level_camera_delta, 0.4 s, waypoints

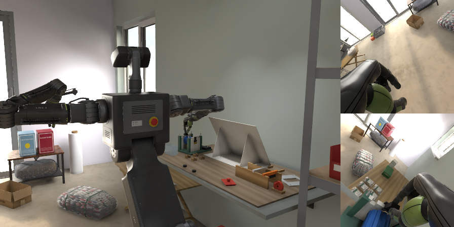R 118 417 2064, -14 97 19, -63 -24 74, 0, tips 15 36 124, 16 57 125, 7 45 63, -10 43 56, -22 42 51. L -607 262 1451, -1 100 0, 78 1 -63, 9, tips 15 -29 124, 15 -64 125, 7 -44 74, -10 -40 66, -22 -39 60. Base. Camera 571, 0 14 99, 100 0 0

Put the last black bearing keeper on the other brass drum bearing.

R498502503499499501499t501509497i501491497m500500500r500500500l500500500 L500500500500500500499t500500500i500500500m500500500r500500500l500499499 B500500500
